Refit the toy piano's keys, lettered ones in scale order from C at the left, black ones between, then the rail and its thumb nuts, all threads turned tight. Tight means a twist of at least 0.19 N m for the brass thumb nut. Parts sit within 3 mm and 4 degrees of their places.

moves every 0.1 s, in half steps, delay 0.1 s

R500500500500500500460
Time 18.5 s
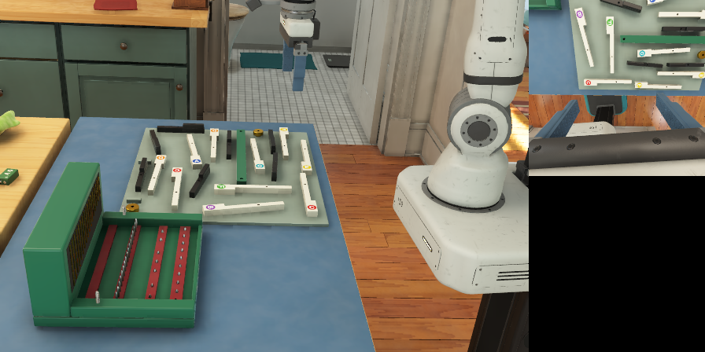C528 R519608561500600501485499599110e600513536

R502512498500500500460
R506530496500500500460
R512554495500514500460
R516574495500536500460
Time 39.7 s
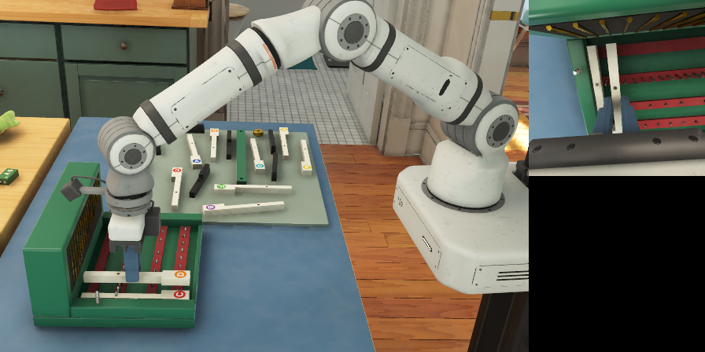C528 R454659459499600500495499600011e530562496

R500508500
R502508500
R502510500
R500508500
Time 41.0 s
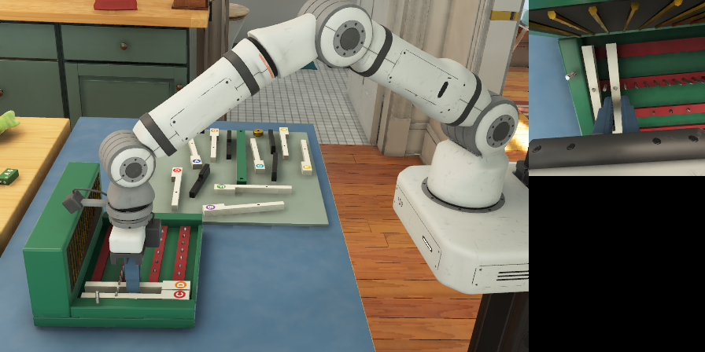C528 R454664459499600500495500600011e529564495

hold
hold
R500488500
R502468500
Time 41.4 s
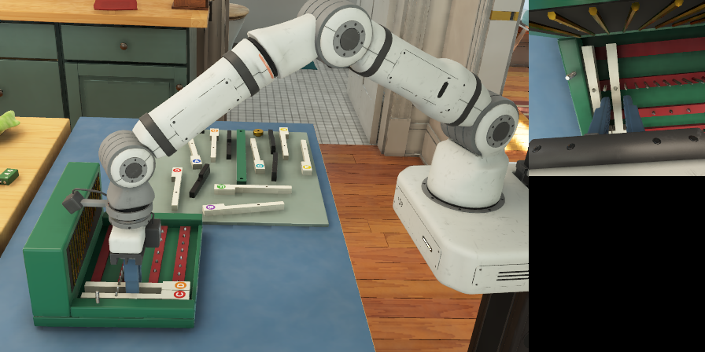C528 R454664459499600501495499600019e529564495

R506450508500502500500
R511444521500506500500
R522454545500510500500
R539476574500516500500
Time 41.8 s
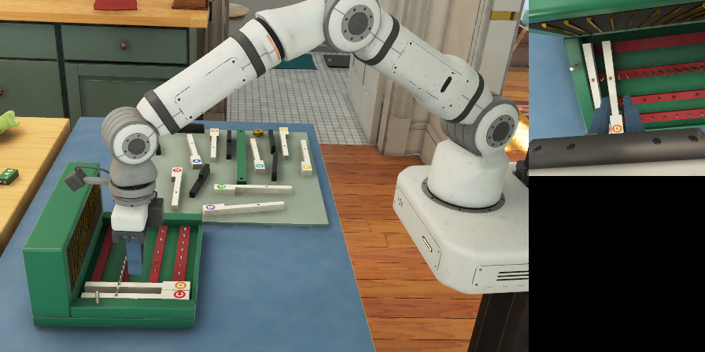C528 R456654462499600500498500600019e532558497

R550492596500524500500
R557498609500530500500
R559500613500532500500
R561500615502534498500
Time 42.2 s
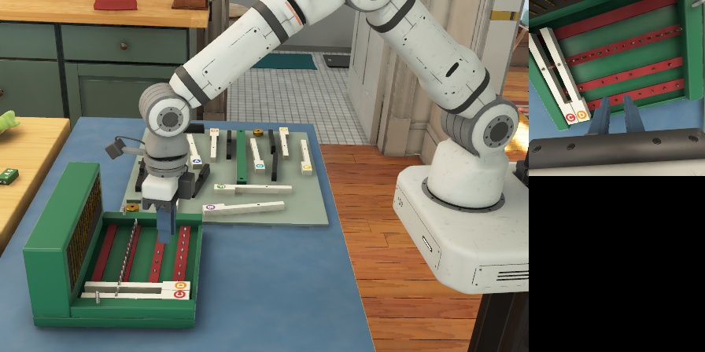C528 R467653483499600500516500599019e539545507

R561500615502536498500
R561500615500538500500
R561500615500540500500
R561500615500542498500
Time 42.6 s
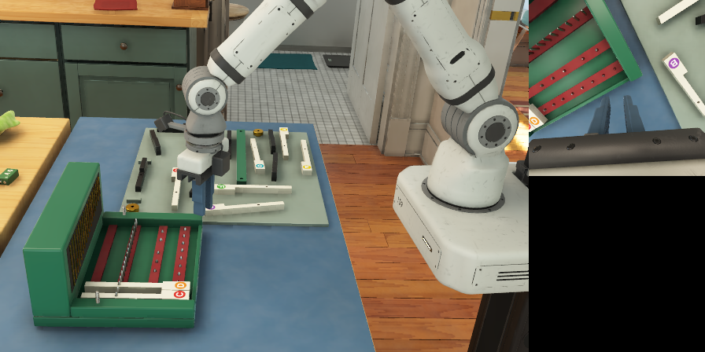C528 R481653507499600500542500591019e547534520

R559500615502542498500
R559500617502542498500
R561500617502542500500
R561500615500542500500
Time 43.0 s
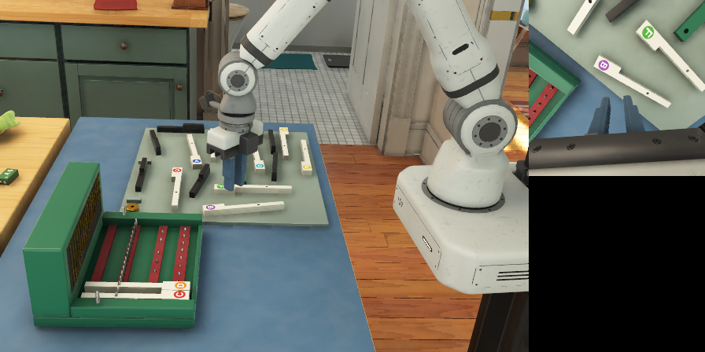C528 R494653531500600500567500574019e556527531

R561500615500542500500
R561502617500542498500
R561502617502540498500
R559500617502538498500
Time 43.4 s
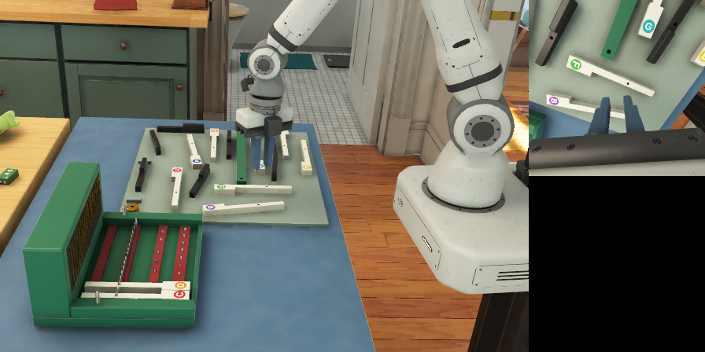C528 R507654555500600499587501550019e563523542

R559500617502536500500
R559500617502536500500
R561500617502534498500
R561502617500530498500
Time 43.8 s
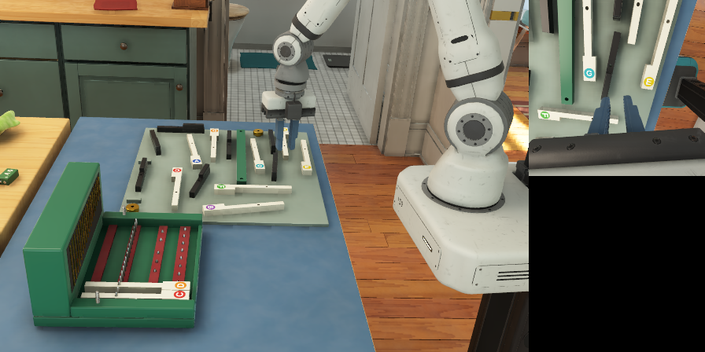C528 R520654578499600500597501525019e570522551

R555508607500526500500
R544516588502522500500
R529526561502514498500
R514538535502508498500
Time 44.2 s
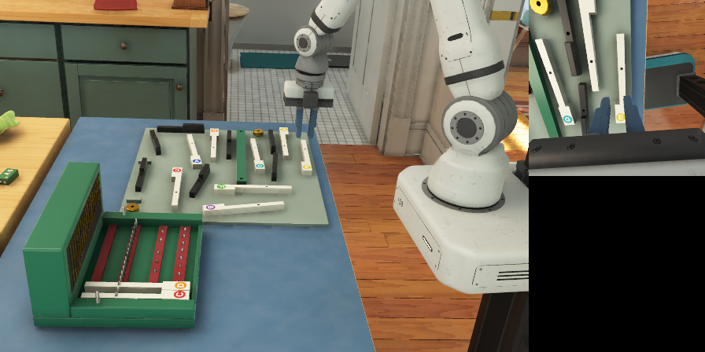C528 R532656598499600499600501507019e574523562

R505534516
R502518504502502500500
hold
hold
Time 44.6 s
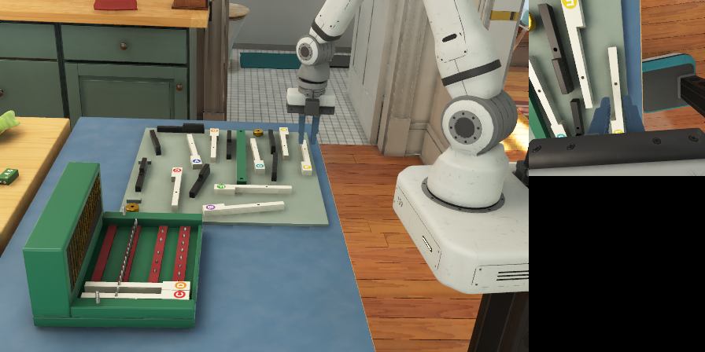C528 R533661601500600500600500504019e571526567

hold
R500516496
R500534494
R500540496
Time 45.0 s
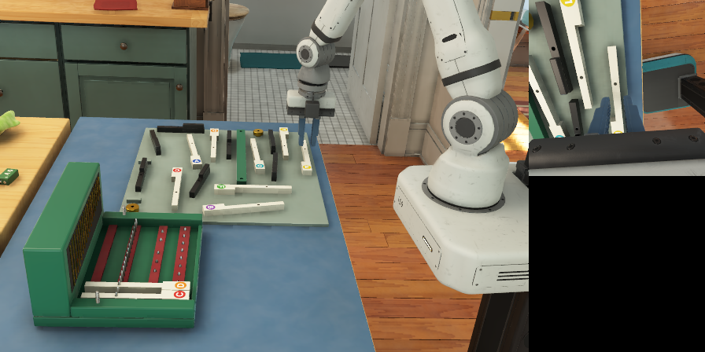C528 R533664601500600500600500504019e570526567

R500532498
R502518498
R500506500500498500500
hold
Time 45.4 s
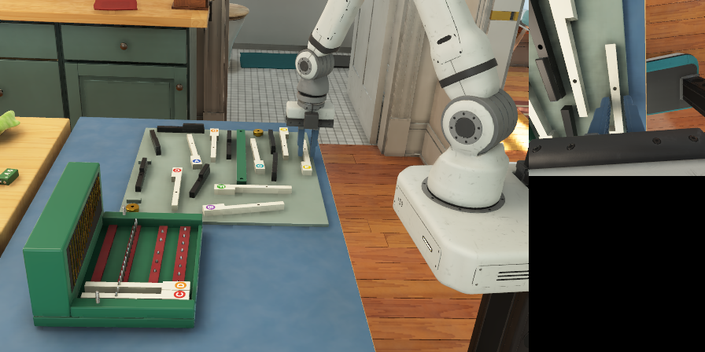C528 R533669600500600500600500504019e566530570

hold
R500498500500500500481
hold
hold
hold
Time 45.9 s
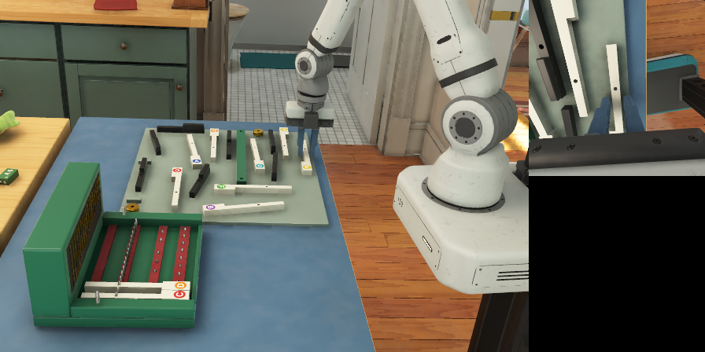C528 R533669600500600500600500505019e566530571

hold
hold
R500496500
R500478500
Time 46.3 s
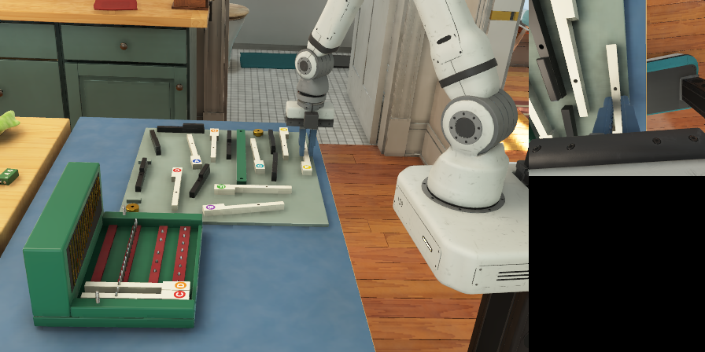C528 R533669600500600500600500505011e566530571

R500454498
R495428488500496500500
R487418473500492500500
R470436443500484500500
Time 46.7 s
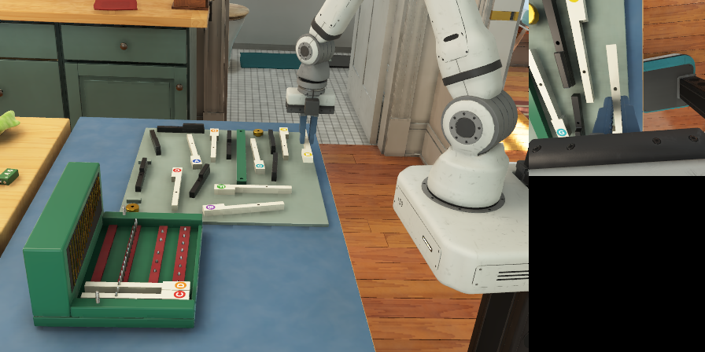C528 R532658599500600501600500507011e571525565

R454462414498476500500
R443486393498468498500
R437496383498464500500
R435500377500460500500
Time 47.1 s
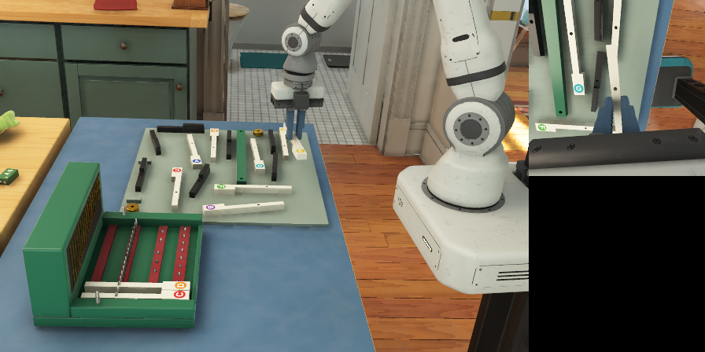C528 R524651584500600501598499522011e574521554

R435500377500458502500
R435502377498454500500
R435502377498452500500
R435502377498452500500
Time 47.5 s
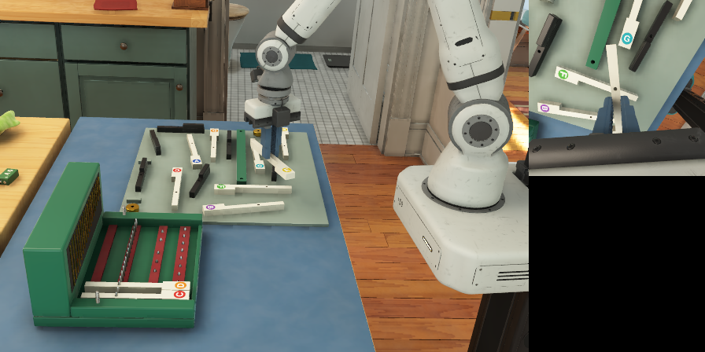C528 R508651555501600501584499554011e568522544

R435500377498452502500
R435500379498450502500
R435502379498450500500
R435502377498450500500
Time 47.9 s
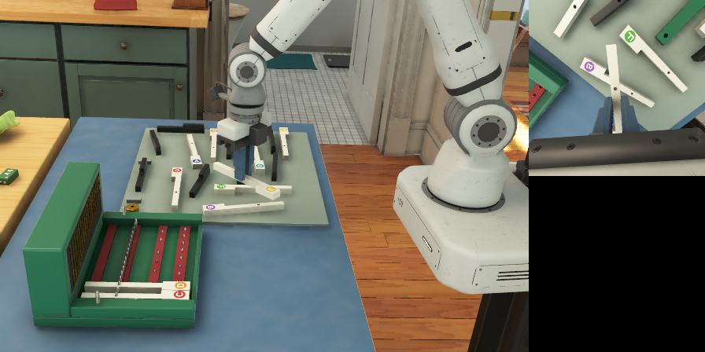C528 R495651530500600501560499580011e560525533

R435502377498452500500
R435502377498454502500
R435502377498456502500
R435502379500458502500
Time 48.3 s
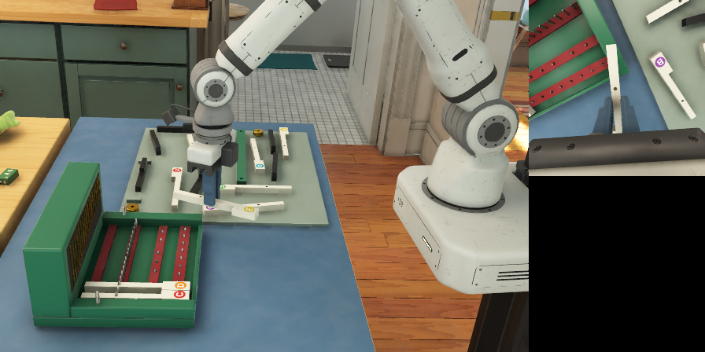C528 R483651508500600501533499594011e551531522

R435502379500460500500
R435502379498464500500
R437502383498470502500
R440510401498480502500
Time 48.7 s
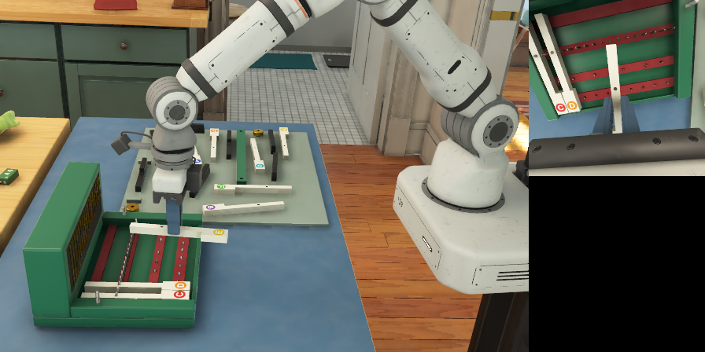C528 R467651480500600501502499600011e541542509

R445520426500490500500
R454532458500496500500
R465534484
R480522497498500502500
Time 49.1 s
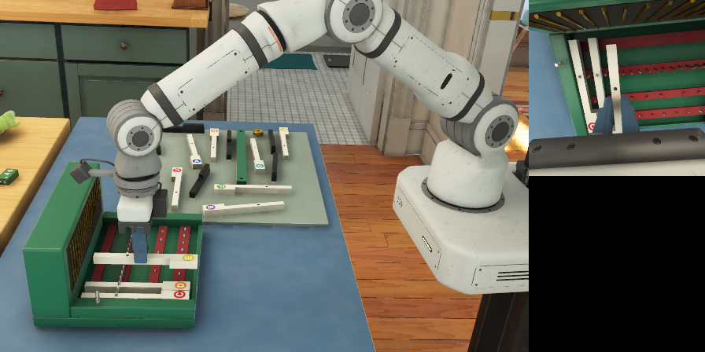C528 R456656466500600501495499600011e533556500

hold
hold
hold
hold
R500500502
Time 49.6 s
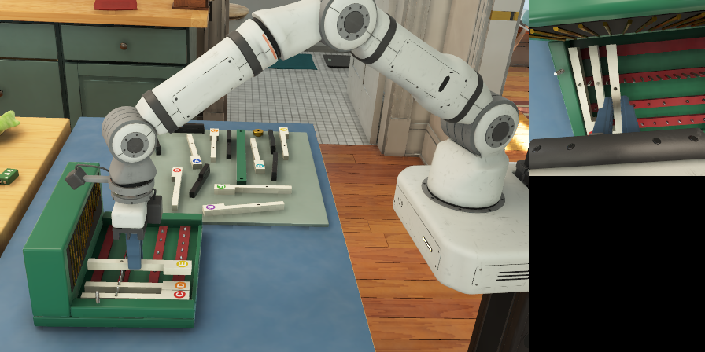C528 R454658466499600501495499600011e531559500

R500502502
R500506502
R500508500
R500506500
R500506500
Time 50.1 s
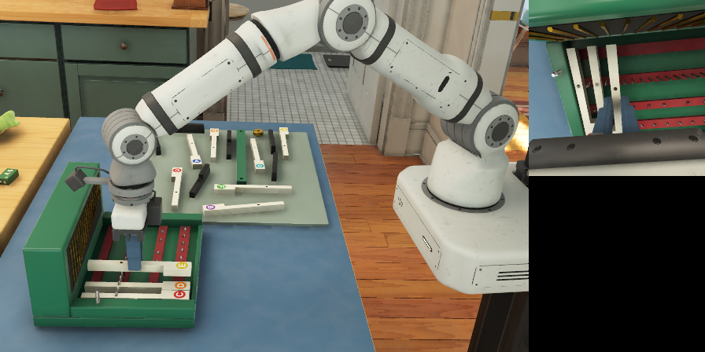C528 R454659466499600501495499600011e530559500

R500508500
R500508500
R500508500
R502510500
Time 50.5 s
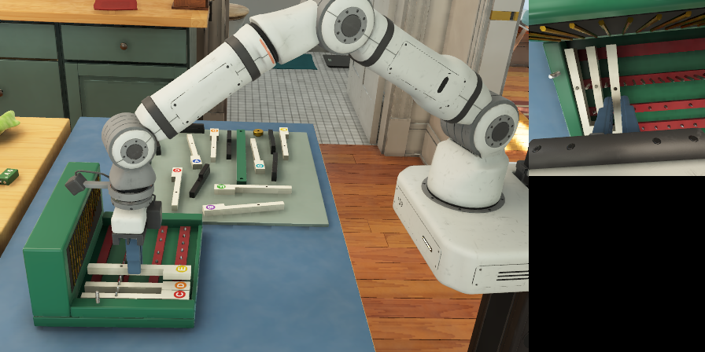C528 R454660466499600501495499600011e530560499

R502510500
R500510500
R500510502
R500510502
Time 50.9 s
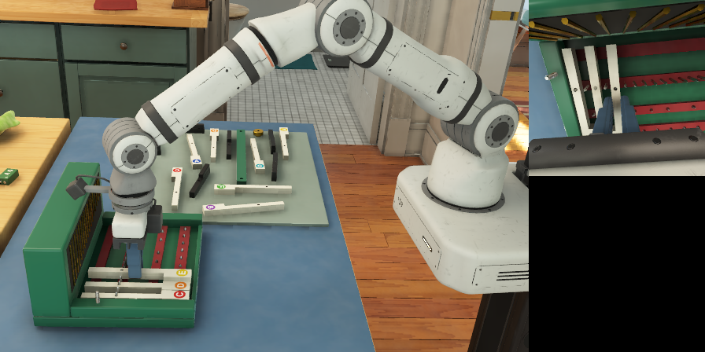C528 R454662466499600501495499600011e529561499

R500508500
hold
R500502500
hold
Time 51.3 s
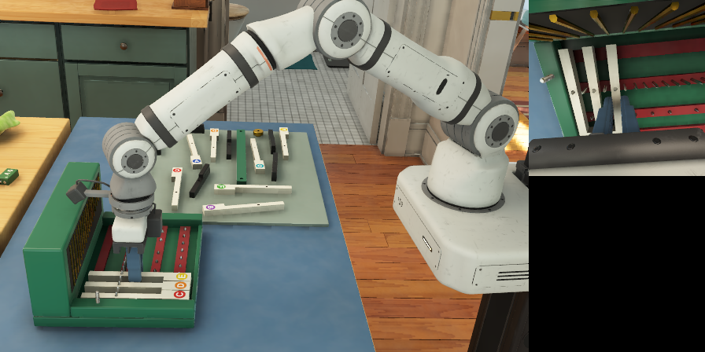C528 R454664467499600501495499600011e529562499

hold
R500500500500500502510
R500500500500500502508
hold
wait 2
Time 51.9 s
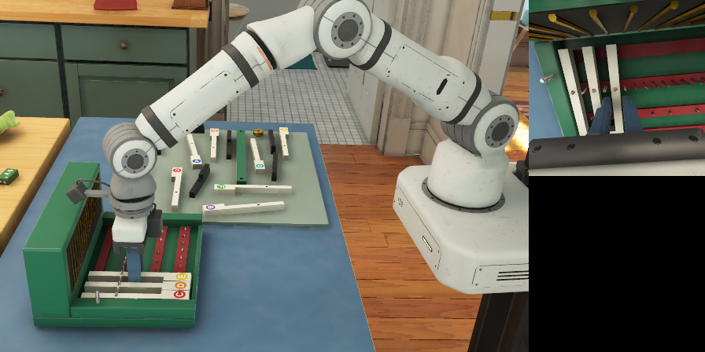C528 R454664467499600501495499600019e529562499

hold
R500488500
R500468500
R506450508500506500500
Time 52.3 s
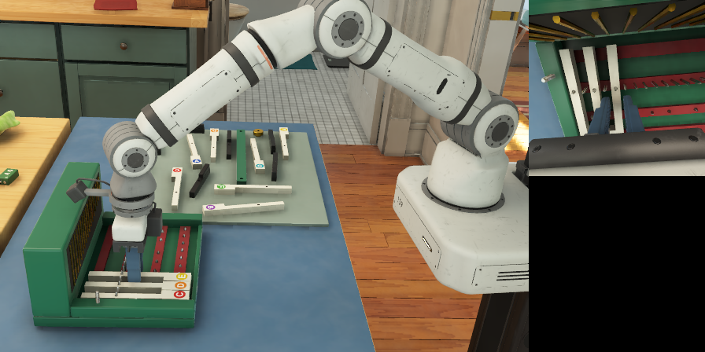C528 R454663466499600501495499600019e529561499

R513444521500518500500
R524454543500538498500
R537476570500558498500
R546494586500572500500
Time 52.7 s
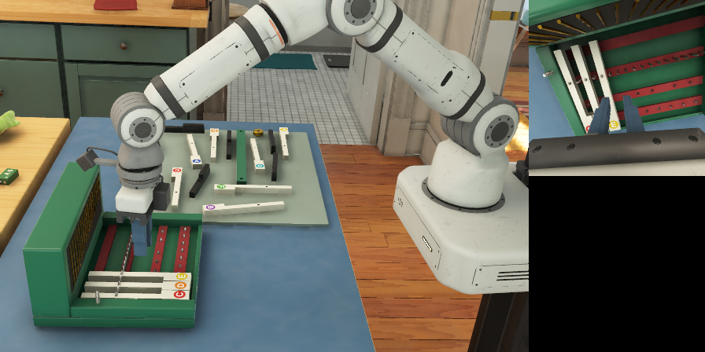C528 R456654471499600501509499600019e533553503

R548500590500580500500
R546500586500582498500
R544500582500584498500
R543500580500586498500
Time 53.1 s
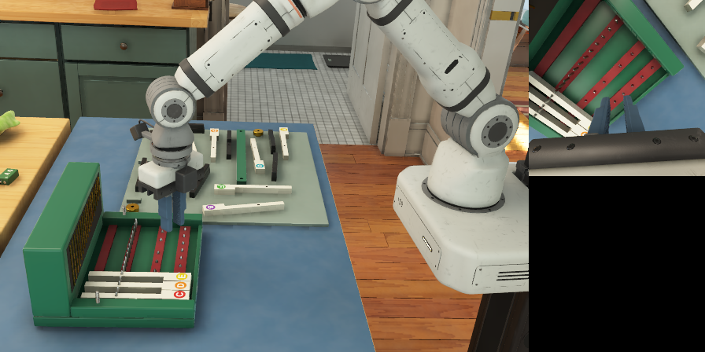C528 R468653491500600500567500575019e540543512

R541500578500586498500
R539500576502584500500
R539500574502584500500
R541500572500584500500
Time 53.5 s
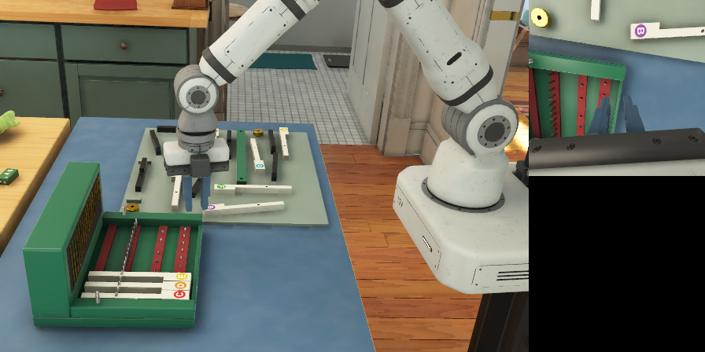C528 R477653507500600501598500521019e545536520

R541502574500584498500
R541500574500584498500
R539500576500586500500
R541500578500586500500
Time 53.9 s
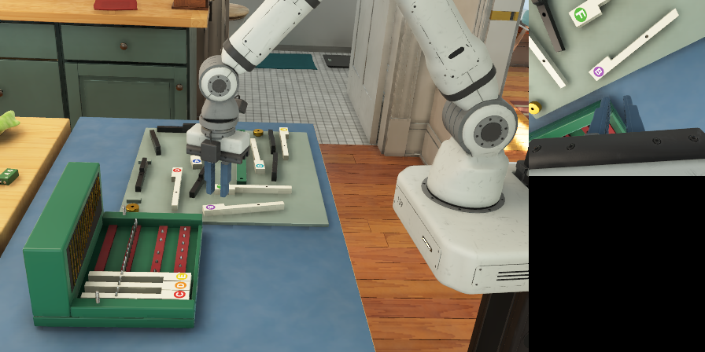C528 R485654523500600500592500460019e550531528

R543500580500584500500
R546502584502584498500
R548500588502584498500
R546506588502576500500
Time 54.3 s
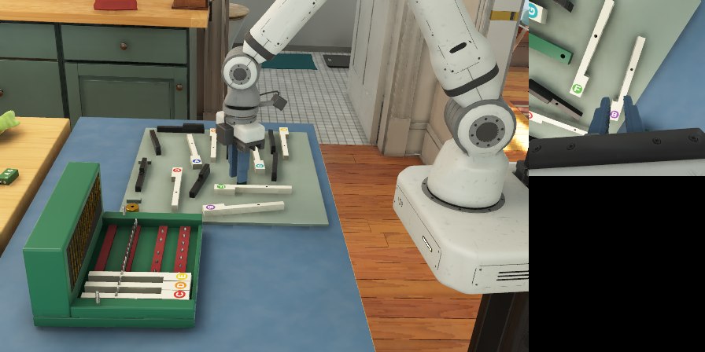C528 R495654540500600500551499414019e556527536

R541514580502566500500
R531526559500548500500
R517536533500530500500
R507532512502516500500
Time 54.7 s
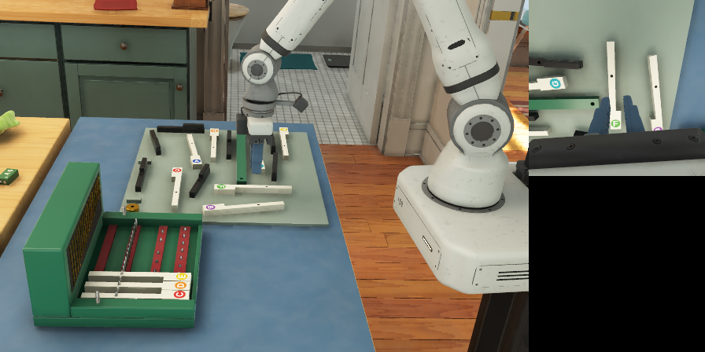C528 R503658554499600499511499401019e559526543

R502516502
hold
R502500500
hold
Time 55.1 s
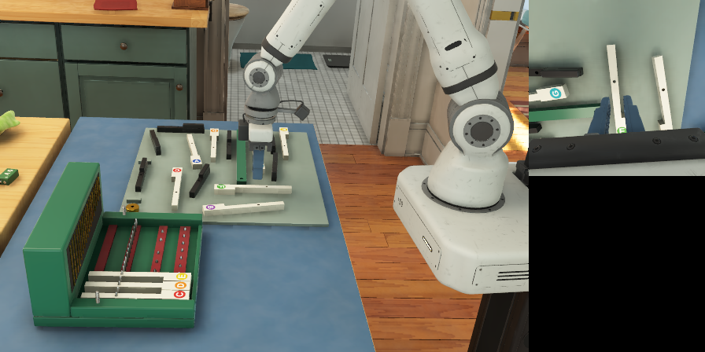C528 R504661555499600500506500400019e557527544

R500510502
R498526504
R498536504
R498536502
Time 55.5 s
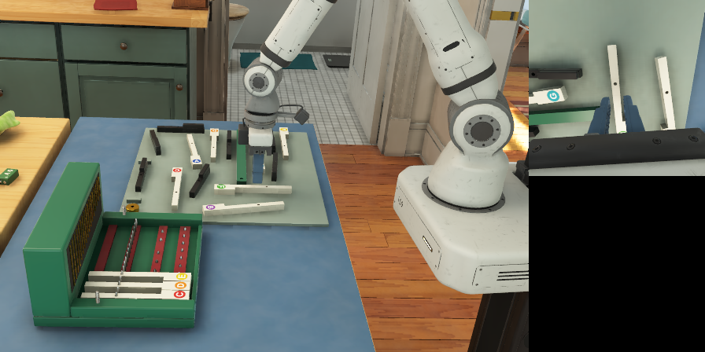C528 R503665556500600500506500400019e555529545

R500526500
hold
R500502500
hold
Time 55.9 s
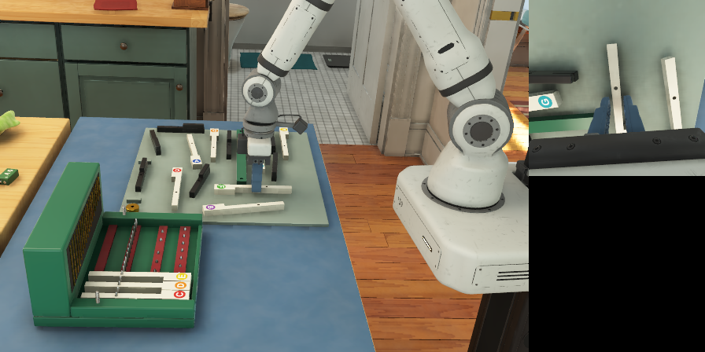C528 R503669556500600500506500400019e551531546

hold
R500500500500500500481
hold
hold
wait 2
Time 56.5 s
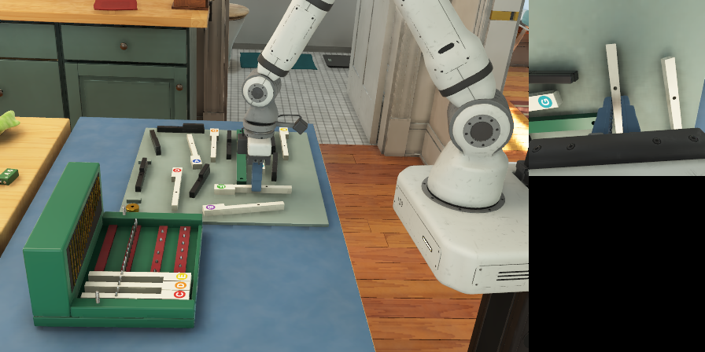C528 R503669556500600500506500400011e551531546

hold
R500488500
R500468500
R498444494500496500500
R495424486500486500500
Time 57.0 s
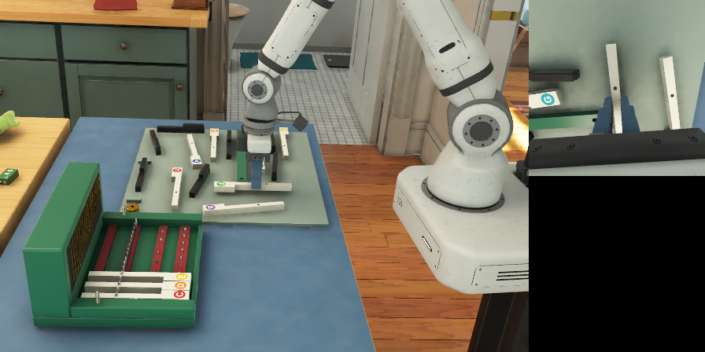C528 R503666556499600500506500400011e553530545

R485426467500466498500
R472446443500446498500
R463472426498430498500
R461490422498422500500
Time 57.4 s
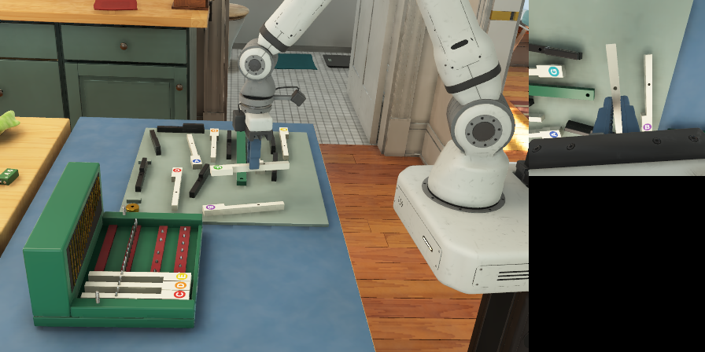C528 R500652549500600501529501404011e561525540

R463500424498418500500
R465500426498416500500
R467500428498416500500
R467500432500418502500
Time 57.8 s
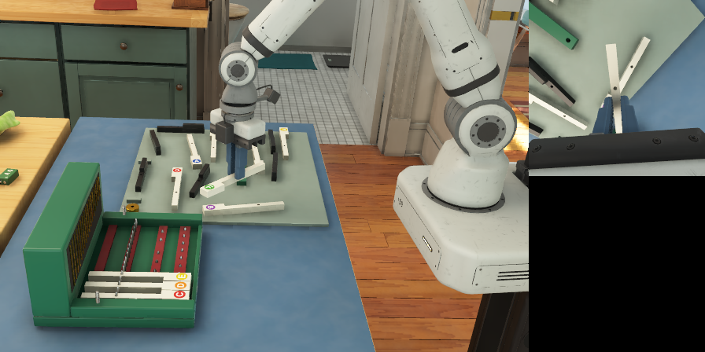C528 R492651533501600500578499437011e556527533

R469500435500418502500
R469500435500418500500
R469500437498418500500
R469500437498416500500
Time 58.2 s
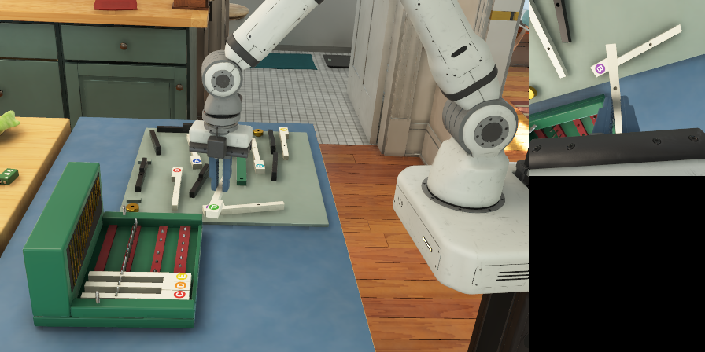C528 R485651519500600501600500493011e552530527

R469500435500416500500
R469500435500418500500
R469500433500418500500
R467500432498416502500
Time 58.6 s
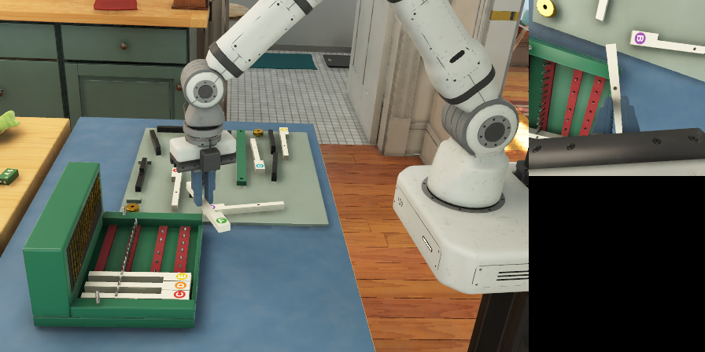C528 R478651506501600501586499551011e547534520

R465500428498416502500
R463500424500418500500
R460500418500418500500
R456500410500418502500
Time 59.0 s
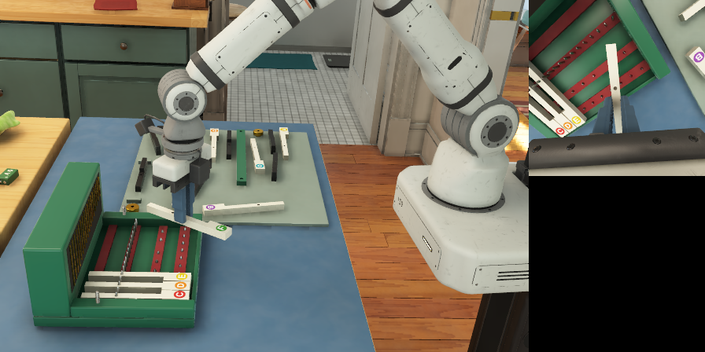C528 R471651493500600501548499588011e542540513

R454504412498434502500
R451516426500464500500
R454526450500486500500
R461530474
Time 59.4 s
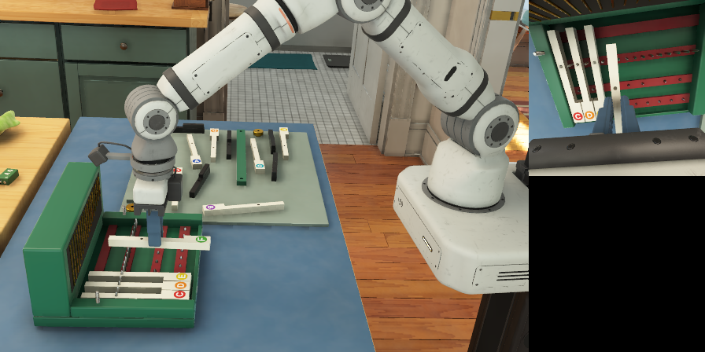C528 R460652473500600501497499600011e535550504

R476524493
R490512500
hold
R500498500
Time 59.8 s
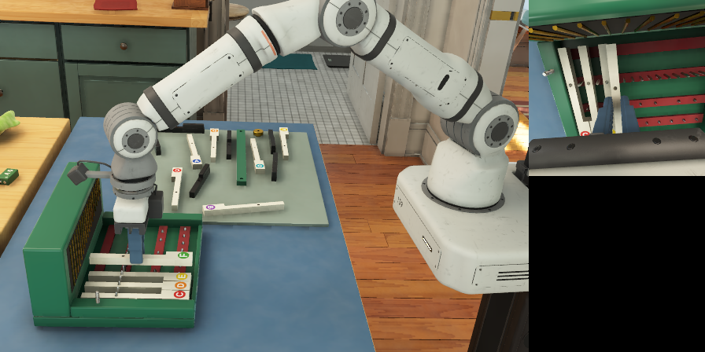C528 R454658470499600501495499600011e531557501

hold
R500502500
R500504500
R500506500
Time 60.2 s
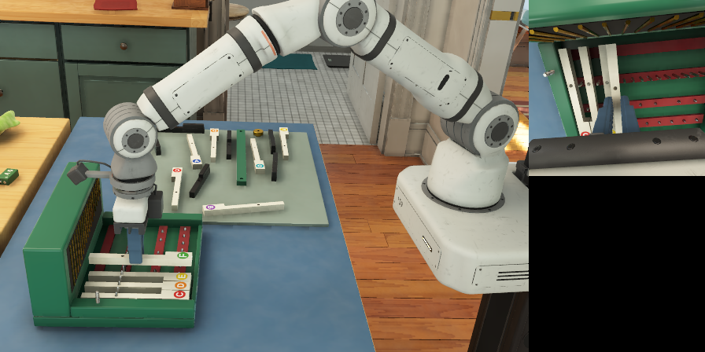C528 R454658470499600501495499600011e531558501

R500508502
R500508502
R500508500
R500508500
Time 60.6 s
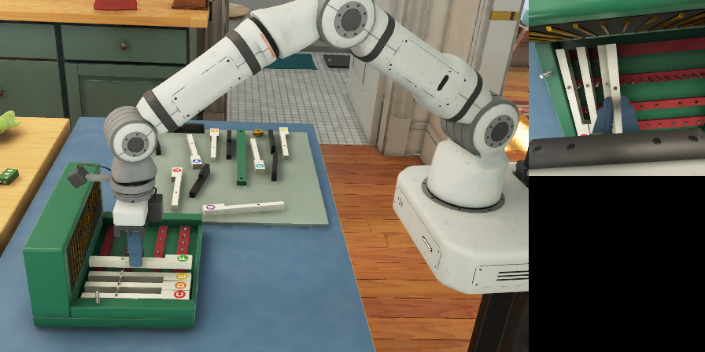C528 R454659470499600501495499600011e530558501

R502508500
R502508500
R500508500
R500510500
